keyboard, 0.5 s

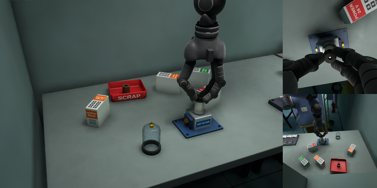R 170 367 657, 1 100 0, 99 -1 10, 12, tips 0 -21 176, 15 14 178, -15 13 178. Camera 482, -1 48 88, 100 1 0

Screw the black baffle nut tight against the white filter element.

> a1 r11 s1 q4 z9 thumb 0 -22 8 index 0 21 7 middle 0 20 7
